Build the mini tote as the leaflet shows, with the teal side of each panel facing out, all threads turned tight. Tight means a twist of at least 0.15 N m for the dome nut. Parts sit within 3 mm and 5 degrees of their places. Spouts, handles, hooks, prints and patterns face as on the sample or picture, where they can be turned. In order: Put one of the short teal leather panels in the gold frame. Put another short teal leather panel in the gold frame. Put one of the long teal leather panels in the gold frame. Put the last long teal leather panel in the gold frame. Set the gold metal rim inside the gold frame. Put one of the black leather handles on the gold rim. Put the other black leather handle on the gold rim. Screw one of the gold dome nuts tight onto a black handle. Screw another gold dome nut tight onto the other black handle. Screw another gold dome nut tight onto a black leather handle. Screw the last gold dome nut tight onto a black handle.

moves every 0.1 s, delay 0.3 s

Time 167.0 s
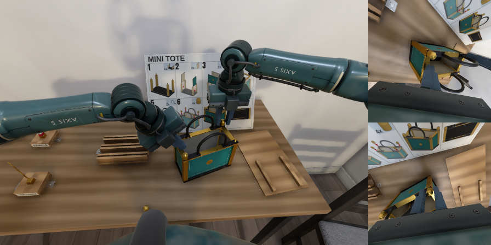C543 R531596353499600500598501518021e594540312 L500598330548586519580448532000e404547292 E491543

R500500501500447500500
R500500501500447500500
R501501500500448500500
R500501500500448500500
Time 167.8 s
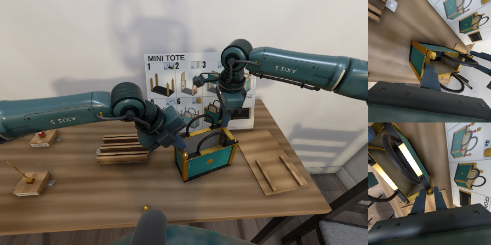C543 R531596353499600499482500598021e594539312 L500598330548586519580448532000e404546292 E491543

R500501500500447500500e500498500
R500500500500447500500
R500500501500448500500
R500501500500448500500
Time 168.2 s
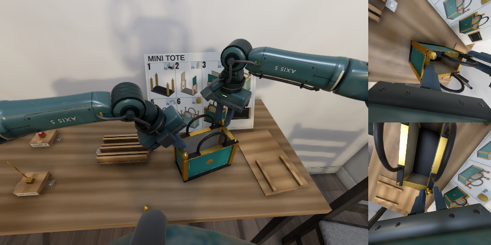C543 R531596353499600499418499557021e594540312 L500598330548586519580448532000e404546292 E491543

R500501501500447500500
R500500501500447500500
R500500500500451500500
R500500500500469500500
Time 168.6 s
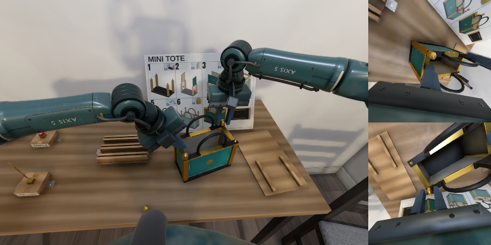C543 R531596353499600499402498482021e594540312 L500598330548586519580448531000e404547292 E491543

hold
hold
hold
R500500500500500500479
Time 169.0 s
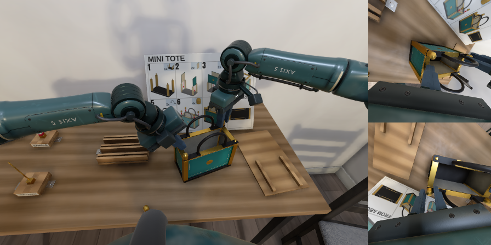C543 R531596353499600499433498426021e594540312 L500598330548586519580448531000e404547292 E491543

hold
hold
hold
R500501500500513500500
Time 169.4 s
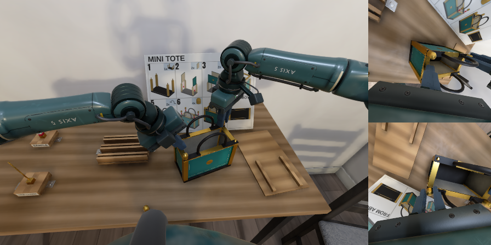C543 R531596353499600499434499425015e594540312 L500598330548586519580448532000e404547292 E491543

R500501500500535500500e499496501
R500501500500550500500
R500501500500554500500
R500501500500555500500
